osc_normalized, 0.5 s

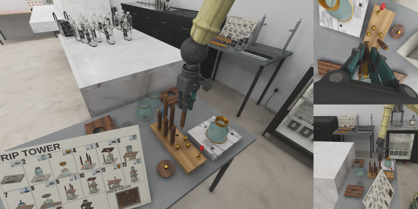R 611 -391 987, 1 -1 -100, 45 89 -1, 18. Camera 480 78 1382, 39 -67 -64, -87 -50 0

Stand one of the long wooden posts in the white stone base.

[-0.471, -0.295, 0.456, 0.000, 0.000, 0.000, 1.00]
